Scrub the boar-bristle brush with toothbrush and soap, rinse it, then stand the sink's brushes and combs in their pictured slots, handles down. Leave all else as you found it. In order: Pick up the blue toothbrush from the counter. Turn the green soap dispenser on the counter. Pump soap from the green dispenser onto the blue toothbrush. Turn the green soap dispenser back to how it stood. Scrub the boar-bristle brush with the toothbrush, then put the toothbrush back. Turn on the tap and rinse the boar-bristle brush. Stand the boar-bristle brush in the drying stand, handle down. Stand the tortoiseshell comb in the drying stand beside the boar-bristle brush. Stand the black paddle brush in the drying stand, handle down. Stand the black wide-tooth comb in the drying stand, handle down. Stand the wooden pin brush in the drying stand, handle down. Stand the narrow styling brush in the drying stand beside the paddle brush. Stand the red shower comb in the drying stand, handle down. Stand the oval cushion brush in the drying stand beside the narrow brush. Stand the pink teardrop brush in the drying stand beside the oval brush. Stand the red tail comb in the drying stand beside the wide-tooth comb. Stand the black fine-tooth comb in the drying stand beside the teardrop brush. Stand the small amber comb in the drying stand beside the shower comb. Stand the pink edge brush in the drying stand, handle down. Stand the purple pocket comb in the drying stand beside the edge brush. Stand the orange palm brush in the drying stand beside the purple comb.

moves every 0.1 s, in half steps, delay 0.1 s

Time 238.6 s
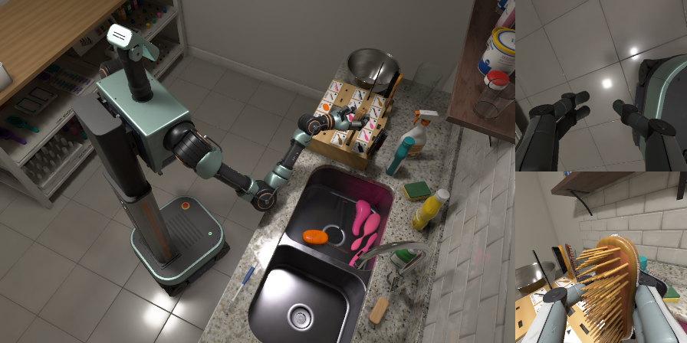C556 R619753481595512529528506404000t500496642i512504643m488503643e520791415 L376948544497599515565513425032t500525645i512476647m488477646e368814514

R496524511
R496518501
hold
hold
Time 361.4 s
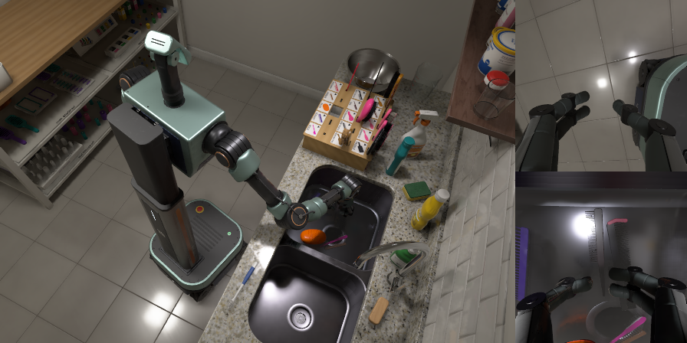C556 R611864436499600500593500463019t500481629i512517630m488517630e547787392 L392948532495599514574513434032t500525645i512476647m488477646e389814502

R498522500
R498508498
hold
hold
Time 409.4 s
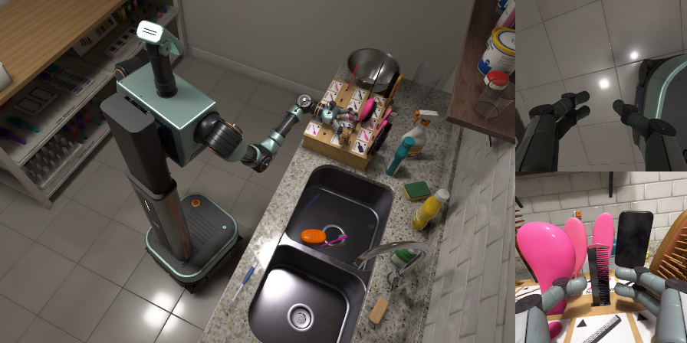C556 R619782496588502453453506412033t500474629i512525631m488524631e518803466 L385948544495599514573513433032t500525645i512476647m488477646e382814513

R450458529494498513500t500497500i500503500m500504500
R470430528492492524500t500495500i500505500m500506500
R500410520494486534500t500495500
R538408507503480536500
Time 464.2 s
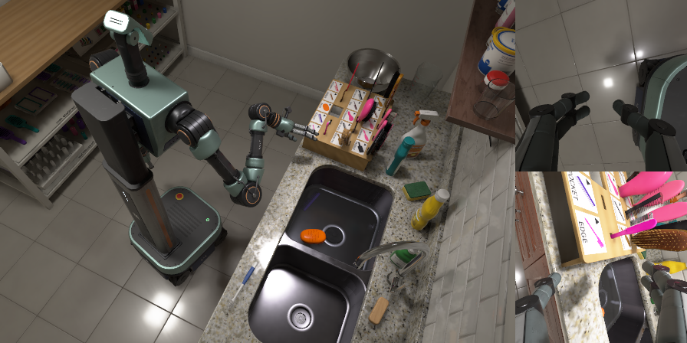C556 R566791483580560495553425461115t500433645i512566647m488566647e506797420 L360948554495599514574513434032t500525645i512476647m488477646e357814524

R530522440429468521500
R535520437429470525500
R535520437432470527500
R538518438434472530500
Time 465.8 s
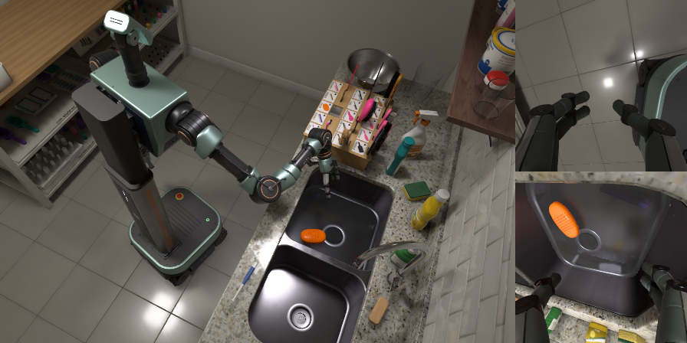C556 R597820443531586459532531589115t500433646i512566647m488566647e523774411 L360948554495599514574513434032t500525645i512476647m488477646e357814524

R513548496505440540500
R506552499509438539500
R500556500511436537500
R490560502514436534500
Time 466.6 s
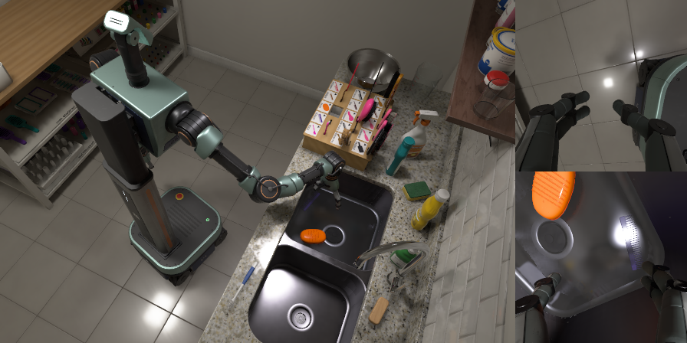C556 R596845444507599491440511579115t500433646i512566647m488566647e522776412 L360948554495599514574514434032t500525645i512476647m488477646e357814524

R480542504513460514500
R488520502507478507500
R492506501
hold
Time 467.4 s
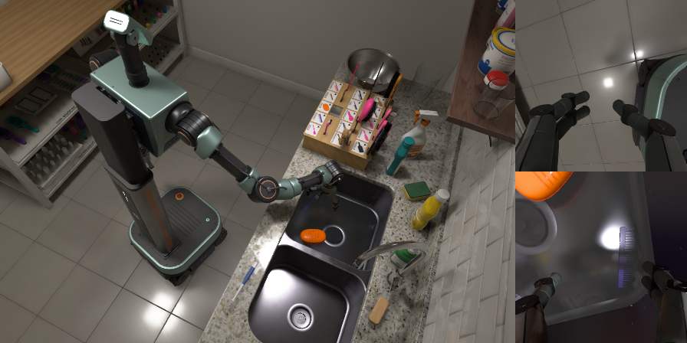C556 R593853445500600500423500563115t500433646i512566647m488566647e521779414 L360948554495599514574514434032t500525645i512476647m488477646e357814524

hold
hold
R485504497500502498500
R475516494500506498500
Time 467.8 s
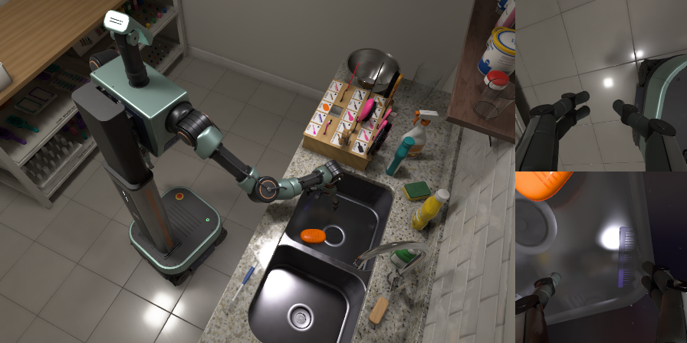C556 R593853445500600500423500563115t500433646i512566647m488566647e521779414 L360948554495599514574514434032t500525645i512476647m488477646e357814524

R477538494
R489554498
R500550500
R504532499
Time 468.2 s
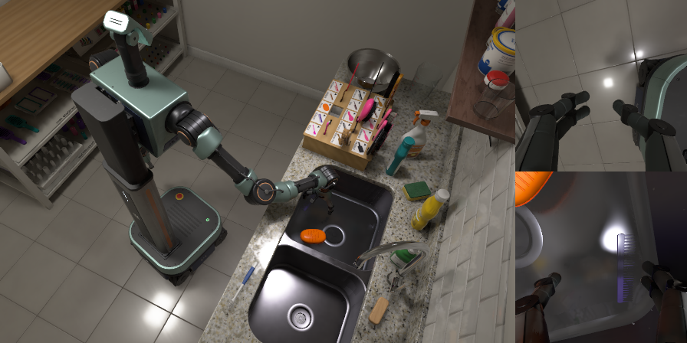C556 R589862444500600500424500565115t500433646i512566647m488566647e519782413 L360948554495599514574514434032t500525645i512476647m488477646e357814524

R507514493
R508504488
R516496485
R517496483
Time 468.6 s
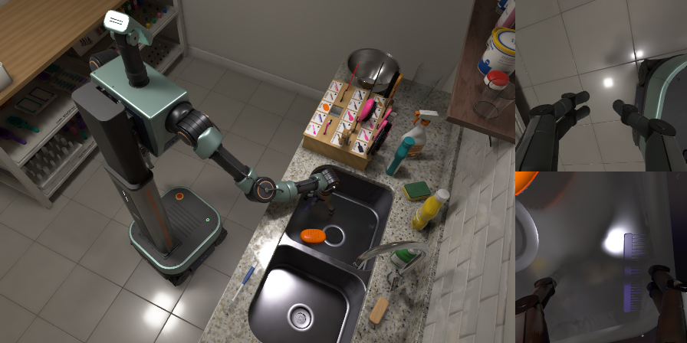C556 R591865443500600500424500565115t500433646i512566647m488566647e519784417 L360948554495599514574513434032t500525645i512476647m488477646e357814524

R519498482
R519498482t500505500i500496500m500496500
R518498485t500512500i500488500m500488500
R516498485i500488500m500488500
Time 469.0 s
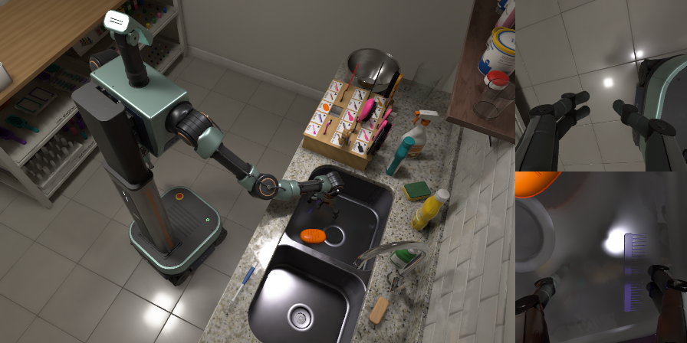C556 R595865439500600500424500565110t500436646i512563647m488564647e521783420 L360948554495599514574514434032t500525645i512476647m488477646e357814524

R512498488t500508500i500488500m500488500
R508494490t500505500i500488500m500488500
R503480493t500504500i500488496m500488497
R502464498500504500500t500506500i500488492m500488493
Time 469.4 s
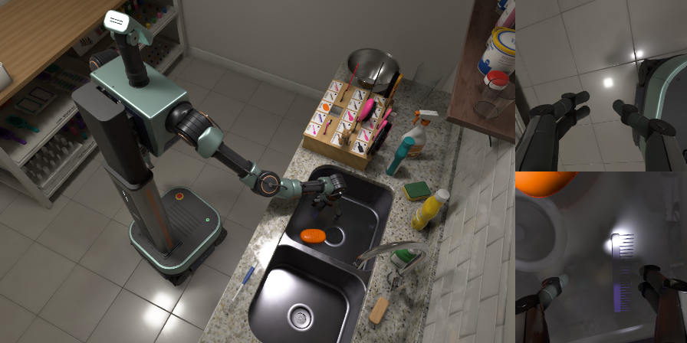C556 R598865437500600500424500565084t500446646i512548646m488548647e523782423 L360948554495599514574514434032t500525645i512476647m488477646e357814524

R498458500500516500500t500508500i500486485m500487486
R496462503500532500500t500509497i500489488m500489487
R496474503500550500500t500509493i500497493m500497493
R495488505500566500500t500509489i500498497m500497496
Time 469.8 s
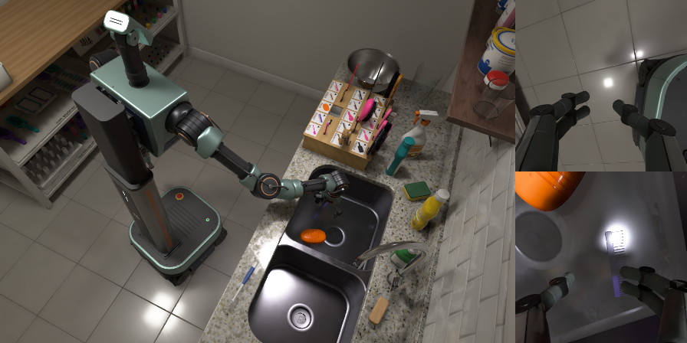C556 R598857437500600500435500576058t500456644i512531632m488532633e523780419 L360948554495599514574514434032t500525645i512476647m488477646e357814524

R495496505500572500500t500511487
R497498507500572500500t500508497m500498499
R497498507500574500500t500498502
R495496507498574500500t500499498
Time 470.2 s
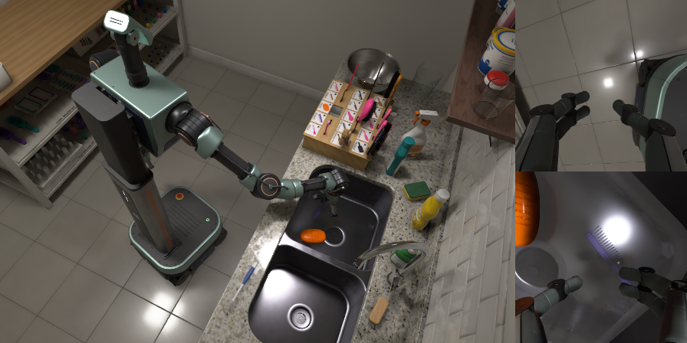C556 R598857438500600500480500598045t500467634i512530630m488530631e523779418 L360948554495599514574514434032t500525645i512476647m488477646e357814524

R495496505498574500500t500502494
R495496505500574500500t500503497i500499500m500499500
R495498505500574500500t500503500i500497499m500497499
R495498505500572500500t500499500i500499500m500499500
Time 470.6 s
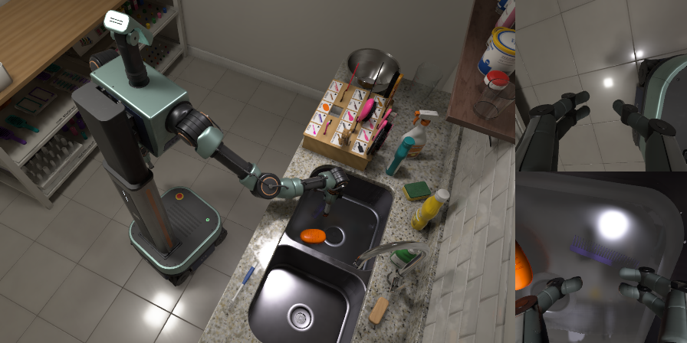C556 R597857439499600499526501597045t500468630i512530630m488530631e523780419 L360948554495599514574514434032t500525645i512476647m488477646e357814524

R495498505498574500500t500502498i500498499m500498499
R497496505498574500500t500500498i500502500m500502500
R497496507500576500500i500502501
R497496505500574500500
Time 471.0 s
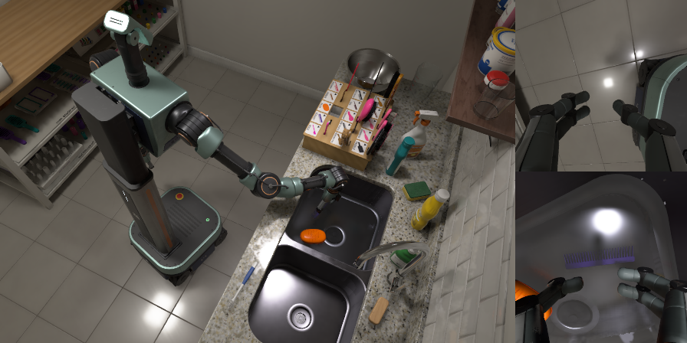C556 R597857440498600499575502566042t500469629i512529630m488529630e523780420 L360948554495599514574514434032t500525645i512476647m488477646e357814524

R495496505498572500500
R495496505498574500500
R495496507498572500500
R495498507500574500500
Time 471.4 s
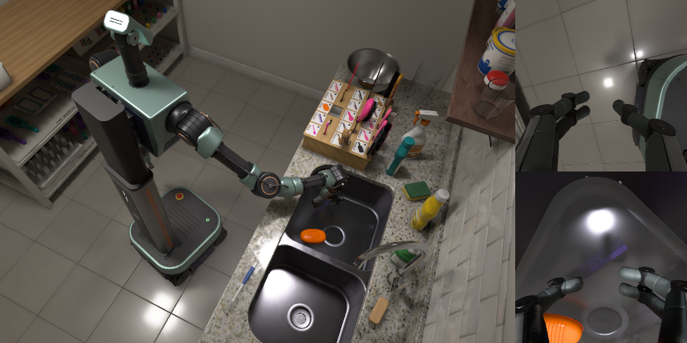C556 R596857442497600499598503520044t500468629i512530631m488530630e523781420 L360948554495599514574514434032t500525645i512476647m488477646e357814524

R497498507500572500500
R497500509500572498500
R497498517500572498500
R498498523497570496500
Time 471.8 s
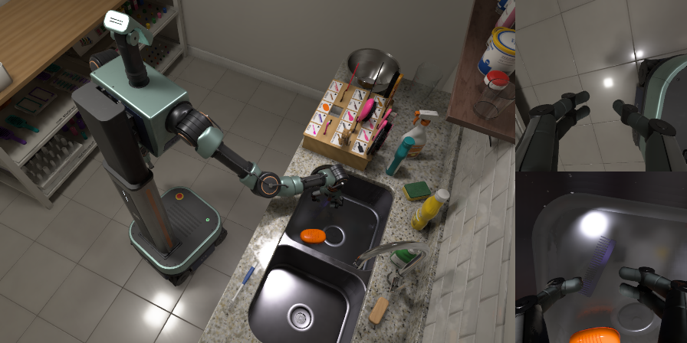C556 R596857444498600500595502469044t500468629i512530631m488530630e523781421 L360948554495599514574514434032t500525645i512476647m488477646e357814524

R500496522497558496500
R500496520499546496500
R500494512500526498500
hold
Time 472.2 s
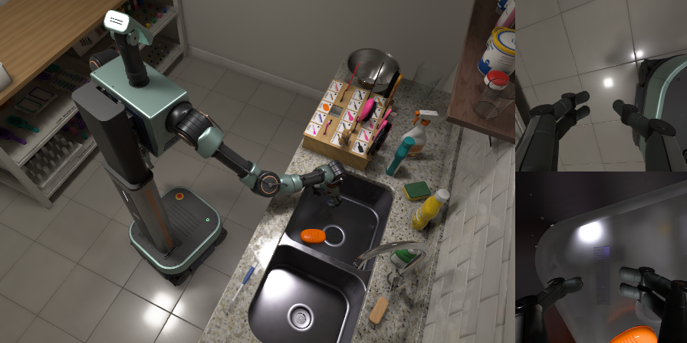C556 R597857448499600500578500437044t500468629i512530631m488530630e523782423 L360948554495599514574513434032t500525645i512476647m488477646e357814524

hold
hold
R498516498
R500534498502498500500
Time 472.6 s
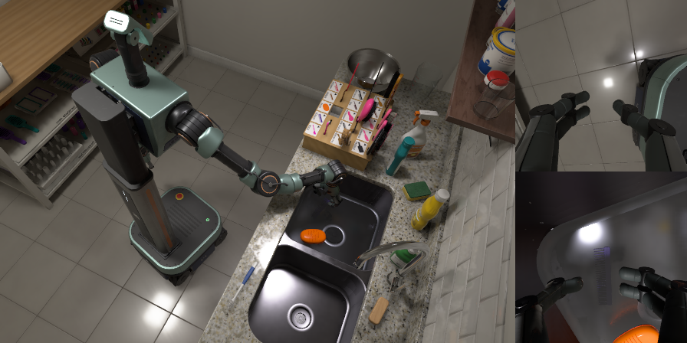C556 R597857448500600499576500435044t500468629i512530631m488530630e523782423 L360948554495599514574514434032t500525645i512476647m488477646e357814524

R500546500
R502546500
R498538500
R498524498500500498500
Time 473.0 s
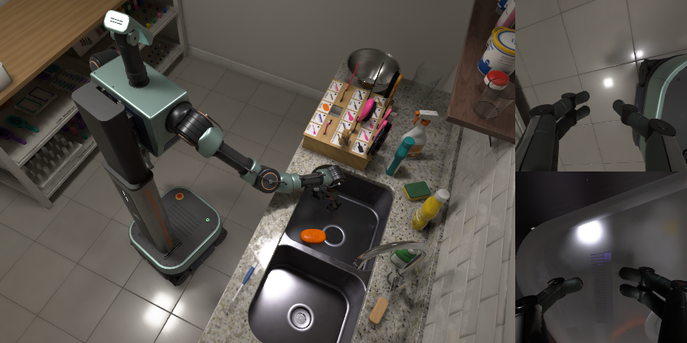C556 R597866448499600500576501435044t500468629i512530631m488530630e523785429 L360948554495599514574514434032t500525645i512476647m488477646e357814524

R498508498
hold
hold
hold
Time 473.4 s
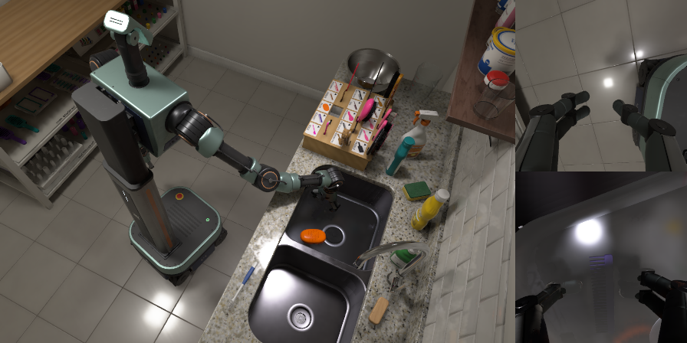C556 R597869448500600500576500435044t500468629i512530631m488530630e523785431 L360948554495599514574514434032t500525645i512476647m488477646e357814524

R498500500
Rt500506501i500496500m500496501
R498500500i500495500
Rt500506500i500495500m500495500
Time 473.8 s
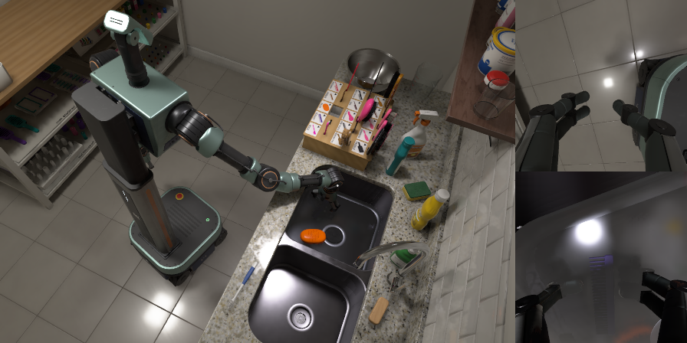C556 R597869448500600500576500435040t500471630i512528631m488529631e523785431 L360948554495599514574513434032t500525645i512476647m488477646e357814524

Ri500495500m500495500
Ri500495500m500495500
Rt500502500i500495500m500495500
Rt500502500i500495500m500495500
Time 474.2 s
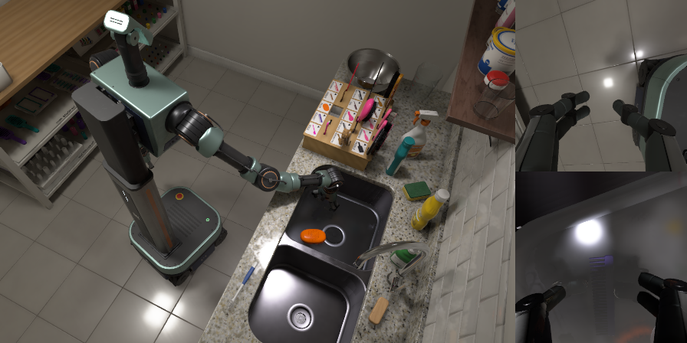C556 R597869448500600500576500435030t500476630i512522631m488523631e523785431 L360948554495599514574513434032t500525645i512476647m488477646e357814524

Rt500503500i500495500m500495500
Rt500503500i500495500m500495500
Rt500504500i500495500m500495500
R498498498t500500499i500499500m500499500
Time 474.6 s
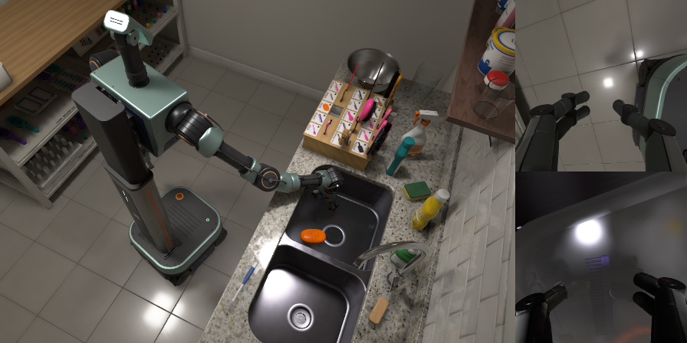C556 R597869448500600500576500435022t500478630i512517631m488518631e523785431 L360948554495599514574513434032t500525645i512476647m488477646e357814524

R498500498t500504498i500497499m500497499
R498502498i500496498m500496498
Rt500505498
Ri500496498m500496498
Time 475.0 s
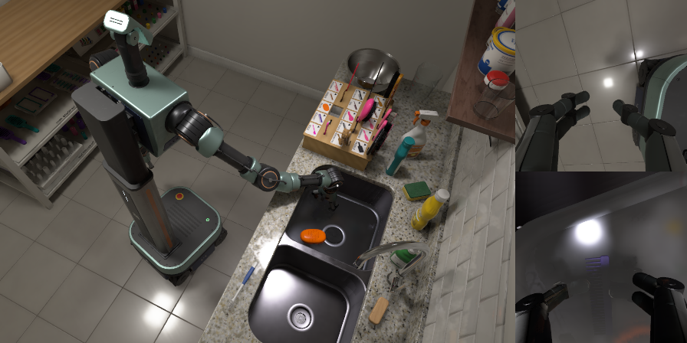C556 R597869448500600500576500435022t500477630i512517631m488517631e523785431 L360948554495599514574513434032t500525645i512476647m488477646e357814524

Rt500506497i500495498m500495498
R498502500t500507497
hold
Rt500508496i500494497m500494497
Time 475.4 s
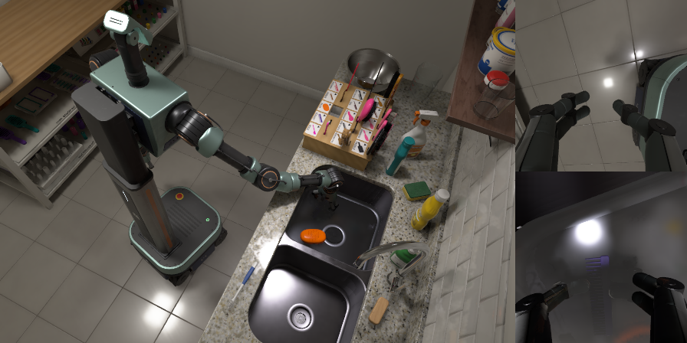C556 R597869448500600500576500435022t500478630i512517631m488517631e524785432 L360948554495599514574513434032t500525645i512476647m488477646e357814524

hold
hold
Rt500509496i500492497m500493497
hold
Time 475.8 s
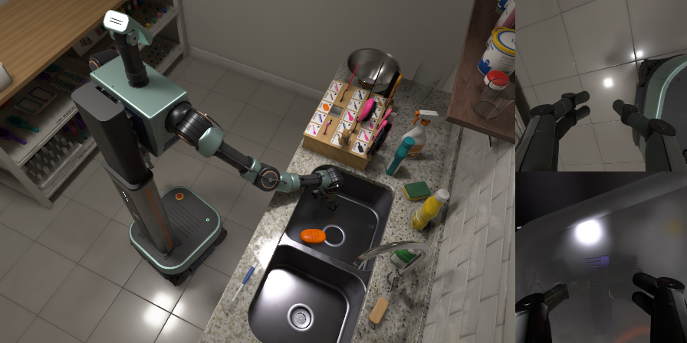C556 R597869448500600500576500435022t500478630i512517631m488517631e524785432 L360948554495599514574513434032t500525645i512476647m488477646e357814524

hold
R498504498
hold
R498502498
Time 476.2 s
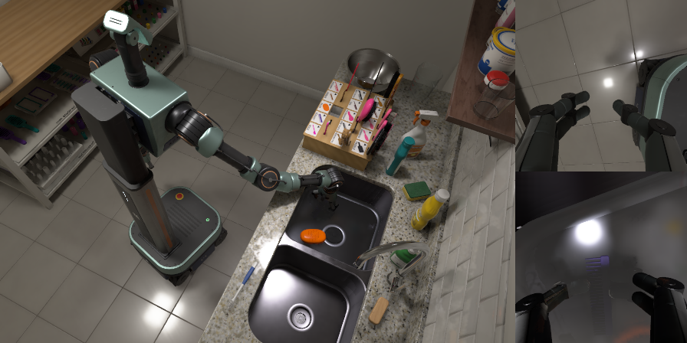C556 R597869448500600500576500435022t500478630i512517631m488517631e524785432 L360948554495599514574513434032t500525645i512476647m488477646e357814524

hold
hold
R498494500
R498484500
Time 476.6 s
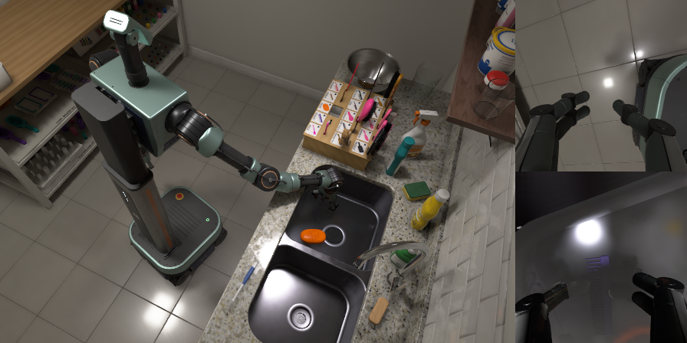C556 R597869448500600500576500435022t500478630i512517631m488517631e524785432 L360948554495599514574513434032t500525645i512476647m488477646e357814524

R498464498
R499440496500502498500
R499414486493508493500
R500394478483516487500
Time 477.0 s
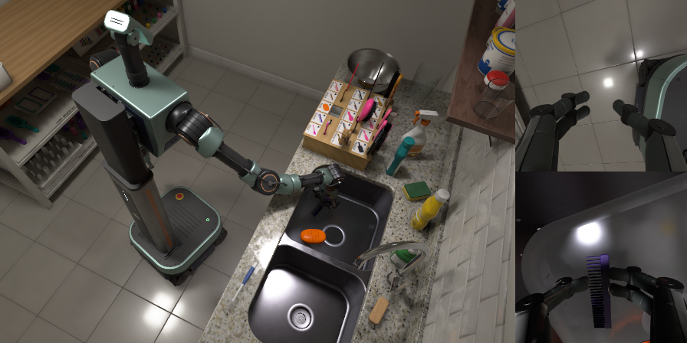C556 R597861448501600500575499434022t500478630i512516631m488517631e523784426 L360948554495599514574514434032t500525645i512476647m488477646e357814523

R496380478476522478500
R495374483474526470500
R493374493473526462500
R491376504474524456500
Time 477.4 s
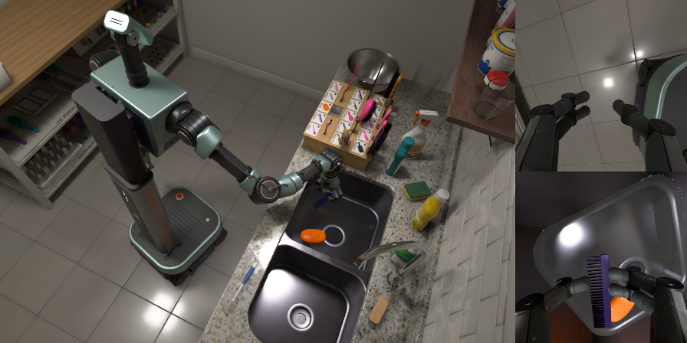C556 R597837443517597481562475426022t500478630i512516631m488517631e522775411 L360948554495599514574514434032t500525645i512476647m488477646e357814524

R486380513477520449500
R481378520481520442500
R477384529489518439500
R474386535496516436500
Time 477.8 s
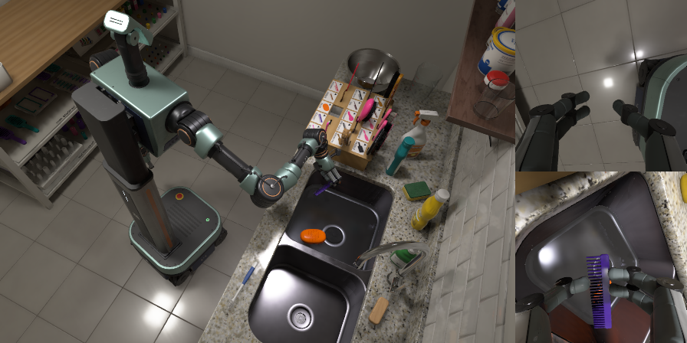C556 R595812446546581463536445425022t500478630i512516631m488517631e524762402 L360948554495599514574514434032t500525645i512476647m488477646e357814524

R479392538506516434500
R485396539514514434500
R487398539521514435500
R487398541527514436500
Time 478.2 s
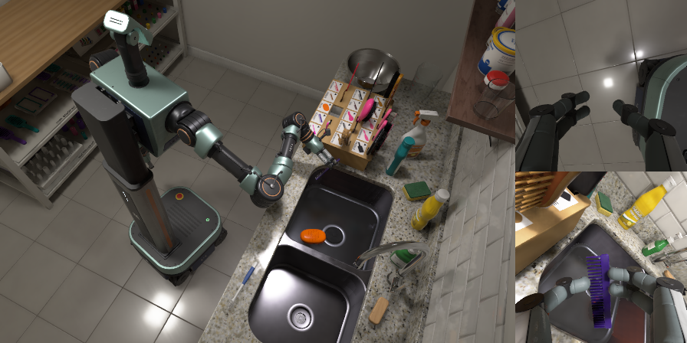C556 R593790454573554459500440420022t500478630i512516631m488517631e524762402 L360948554495599514574513434032t500525645i512476647m488477646e357814524

R490402547534512439500
R493408552536510443500
R502424565535506449500
R510442577534504453500
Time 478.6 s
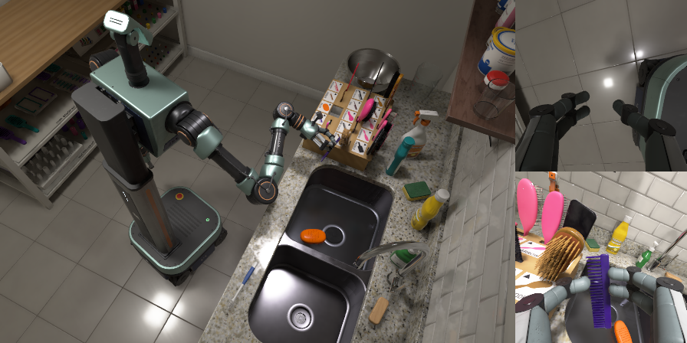C556 R591770463588529462473466410022t500478630i512516631m488517631e520779412 L360948554495599514574514434032t500525645i512476647m488477646e357814524

R522462587529502460500
R529478592521504468500
R529486602515506471500
R522492618508508474500
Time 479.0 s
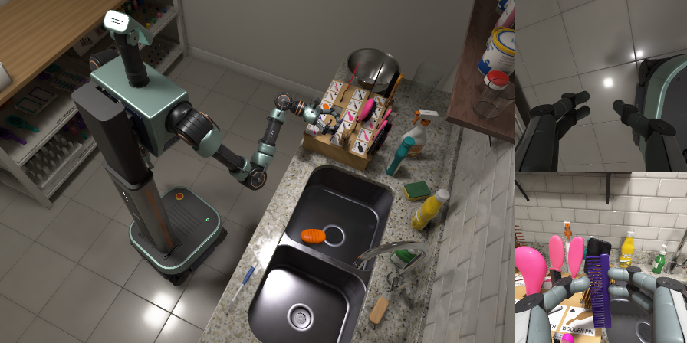C556 R597762481592512463464492407022t500478630i512516631m488517631e511799441 L360948554495599514574514434032t500525645i512476647m488477646e357814524

R508498623504508477500
R493506615501508484500
R484514588500506490500
R488524547
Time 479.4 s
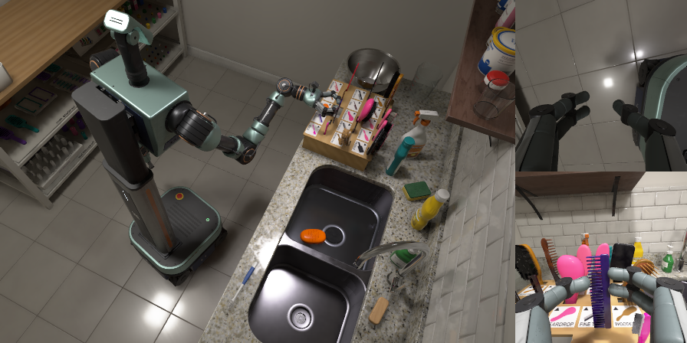C556 R598763505590501457457500410022t500478630i512516631m488517631e501801474 L360948554495599514574513434032t500525645i512476647m488477646e357814524

R496526509
hold
R499504496
hold
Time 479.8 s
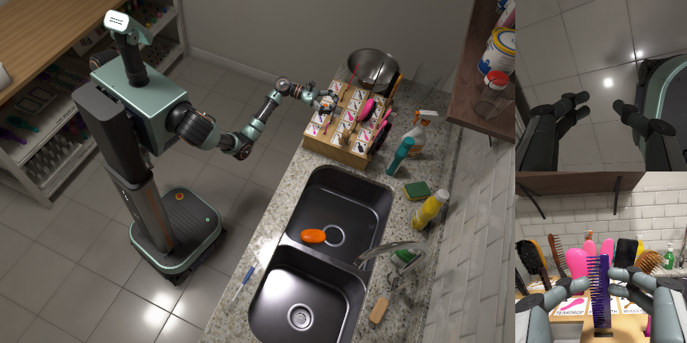C556 R597767508590500457457500410022t500478630i512516631m488517631e497800479 L360948554495599514574513434032t500525645i512476647m488477646e357814523

hold
R500500498
R499504496500502500500
R497508496500504500500
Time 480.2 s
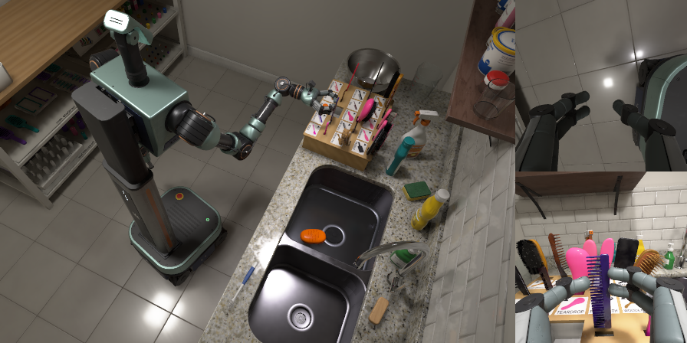C556 R597767509590500457457500410022t500478630i512516631m488517631e497800479 L360948554495599514574513434032t500525645i512476647m488477646e357814523

R496510499500504500500
R498510500500504500500
R498510500
R498510498
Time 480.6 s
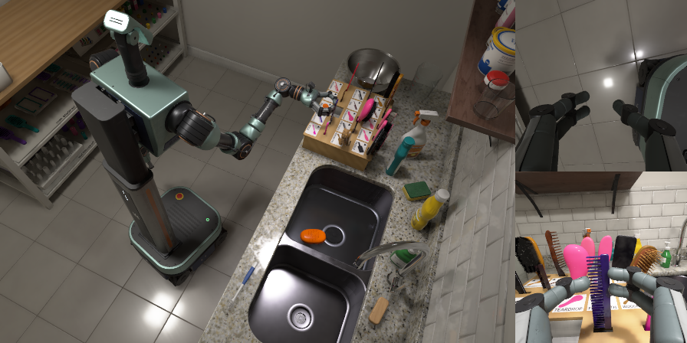C556 R597770509589500454454500411022t500478630i512516631m488517631e497800480 L360948554495599514574513434032t500525645i512476647m488477646e357814523

R497512496
R500510498
R500510498
hold
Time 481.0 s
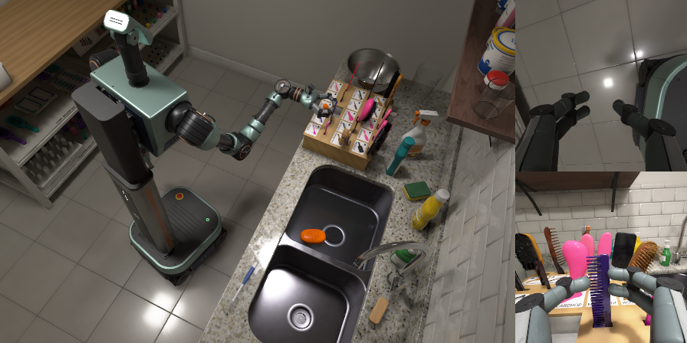C556 R597772508589500454454500411022t500478630i512516631m488517631e496801479 L360948554495599514574513434032t500525645i512476647m488477646e357814523

hold
hold
R498508498
R498522498502500498500
